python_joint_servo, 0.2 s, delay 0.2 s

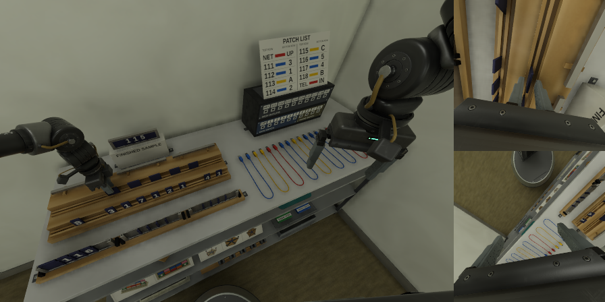R joints 142 43 -112 141 -70 35 -155, 350 -263 405, 0 0 -100, 30 95 0, 110. L joints 89 48 -117 83 -63 3 55, 535 435 93, 0 0 -100, 94 34 0, 22. Torso joints 893. Camera 130 -5 709, 68 -4 -73, -6 -100 0
right.servo_j([2.476, 0.744, -1.952, 2.463, -1.214, 0.604, -2.708])
right.gripper.move(0.110)
left.servo_j([1.561, 0.840, -2.035, 1.449, -1.102, 0.049, 0.968])
left.gripper.move(0.022)
torso.move(0.893)

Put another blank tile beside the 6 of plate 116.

left.servo_j([1.560, 0.838, -2.035, 1.446, -1.101, 0.050, 0.967])
left.gripper.move(0.000)
